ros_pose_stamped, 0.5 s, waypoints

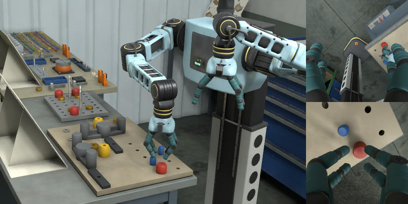R 448 107 89, -1 -1 -100, -63 78 0, 24, tips 19 -20 131, 19 20 131, -19 20 131, -19 -20 131. L 433 319 334, 0 0 -100, 57 -82 0, 112, tips 19 66 131, 19 -66 131, -19 -66 131, -19 66 131. Base. Camera 1522 1199 831, -64 -68 -35, -74 67 5
right_pose: {position: {x: 0.4477, y: 0.1066, z: 0.0894}, orientation: {x: 0.332, y: -0.943, z: 0.004, w: 0.006}}
right_gripper: {position: 0.0237}
right_thumb: {thumb_x: 0.0185, thumb_y: -0.0197, thumb_z: 0.1305}
right_index: {index_x: 0.0186, index_y: 0.0202, index_z: 0.1308}
right_middle: {middle_x: -0.0186, middle_y: 0.0203, middle_z: 0.1310}
right_ring: {ring_x: -0.0186, ring_y: -0.0201, ring_z: 0.1305}
left_pose: {position: {x: 0.4333, y: 0.3188, z: 0.3337}, orientation: {x: 0.955, y: 0.297, z: 0.000, w: 0.001}}
left_gripper: {position: 0.1117}
left_thumb: {thumb_x: 0.0186, thumb_y: 0.0661, thumb_z: 0.1310}
left_index: {index_x: 0.0186, index_y: -0.0661, index_z: 0.1310}
left_middle: {middle_x: -0.0186, middle_y: -0.0661, middle_z: 0.1310}
left_ring: {ring_x: -0.0186, ring_y: 0.0661, ring_z: 0.1310}
base: {forward: 0.0000, left: 0.0000, turn_left: 0.000}

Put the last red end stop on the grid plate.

right_pose: {position: {x: 0.4496, y: 0.1175, z: 0.0778}, orientation: {x: 0.337, y: -0.942, z: 0.001, w: 0.000}}
right_gripper: {position: 0.0239}
right_thumb: {thumb_x: 0.0185, thumb_y: -0.0199, thumb_z: 0.1306}
right_index: {index_x: 0.0186, index_y: 0.0205, index_z: 0.1309}
right_middle: {middle_x: -0.0186, middle_y: 0.0199, middle_z: 0.1311}
right_ring: {ring_x: -0.0186, ring_y: -0.0202, ring_z: 0.1305}
left_pose: {position: {x: 0.4333, y: 0.3178, z: 0.3339}, orientation: {x: 0.955, y: 0.297, z: 0.000, w: 0.000}}
base: {forward: -0.0001, left: 0.0001, turn_left: 0.000}
